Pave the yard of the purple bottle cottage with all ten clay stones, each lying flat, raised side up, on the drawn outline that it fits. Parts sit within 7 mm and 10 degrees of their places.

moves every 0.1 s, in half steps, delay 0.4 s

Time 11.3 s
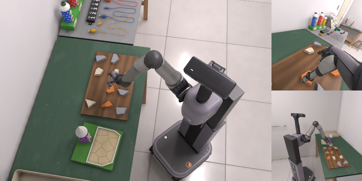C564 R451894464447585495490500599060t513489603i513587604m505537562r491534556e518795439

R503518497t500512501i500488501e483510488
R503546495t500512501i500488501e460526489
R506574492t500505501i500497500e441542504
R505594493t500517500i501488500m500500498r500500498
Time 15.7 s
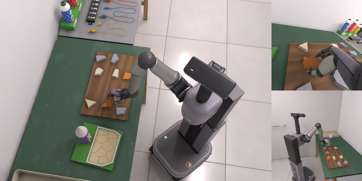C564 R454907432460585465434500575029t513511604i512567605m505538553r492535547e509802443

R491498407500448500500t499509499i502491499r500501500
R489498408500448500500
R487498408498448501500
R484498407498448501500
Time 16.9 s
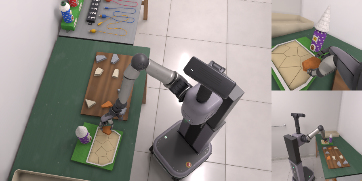C564 R450907386503585447400500495029t511511604i514567605m505538553r492536547e500812445

R473514413498450501500
R476520429500456500500
R481524448499468498500
R490522469497480500500
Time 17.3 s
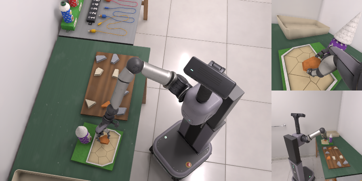C564 R446908370518585450406500465029t512511604i513567605m505538553r492536547e493822445

R497518484
R501510494498496501500
hold
hold
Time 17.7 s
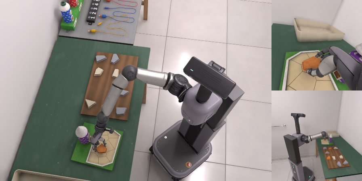C564 R442911358531585457418500443029t513511604i513567605m505538553r492536547e487838443

hold
R503504497
R503510497
R503518497
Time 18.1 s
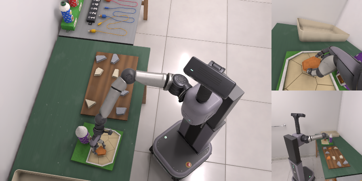C564 R441913357532585458421500439029t513511604i513567605m505538553r492536547e486843442

R502522499
R502522499
R502518499
R502512499
R502508499
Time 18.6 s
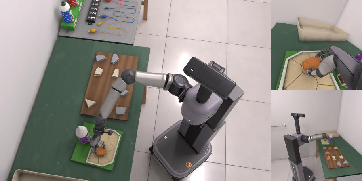C564 R441915356532585458421500439029t513511604i513567605m505538553r492536547e486844442

hold
hold
hold
Rt500507500i500493500
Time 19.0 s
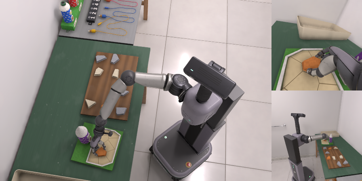C564 R441918356532585458421500439029t513511604i513567605m505538553r492536547e485847441

Rt500502500i500498500
Rt500499500i500501500
Rt500498500i500502500
Rt500497500i500503500
hold
Rt500498500m500500501r500499501
Rm500499504r500499504
Rm500498506r500498505
